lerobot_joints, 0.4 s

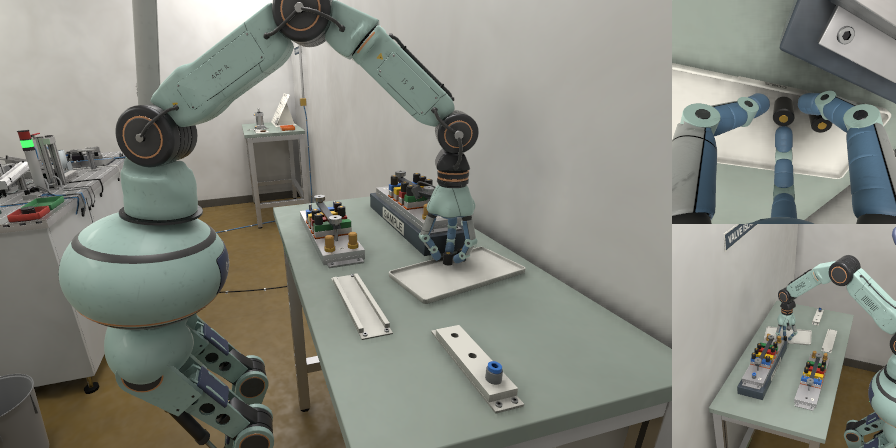R joints 20 44 83 4 46 -17, 526 -204 29, 0 0 -100, 99 -12 0, 31, tips 0 -23 146, 20 12 147, -20 12 147. Torso joints 267. Base. Camera 125 -886 390, 22 91 -35, 97 -25 -4
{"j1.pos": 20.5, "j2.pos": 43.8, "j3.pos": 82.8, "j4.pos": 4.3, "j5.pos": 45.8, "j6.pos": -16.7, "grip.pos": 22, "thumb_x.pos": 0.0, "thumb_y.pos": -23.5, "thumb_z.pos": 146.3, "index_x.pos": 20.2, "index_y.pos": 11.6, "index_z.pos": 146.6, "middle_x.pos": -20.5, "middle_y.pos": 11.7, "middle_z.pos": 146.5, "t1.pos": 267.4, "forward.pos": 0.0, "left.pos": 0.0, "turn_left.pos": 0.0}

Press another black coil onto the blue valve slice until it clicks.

{"j1.pos": 20.5, "j2.pos": 43.8, "j3.pos": 82.8, "j4.pos": 4.3, "j5.pos": 45.8, "j6.pos": -16.7, "grip.pos": 11, "thumb_x.pos": 0.0, "thumb_y.pos": -16.4, "thumb_z.pos": 146.3, "index_x.pos": 12.3, "index_y.pos": 7.6, "index_z.pos": 146.7, "middle_x.pos": -13.6, "middle_y.pos": 8.2, "middle_z.pos": 146.6, "t1.pos": 267.4, "forward.pos": 0.0, "left.pos": -0.1, "turn_left.pos": 0.0}
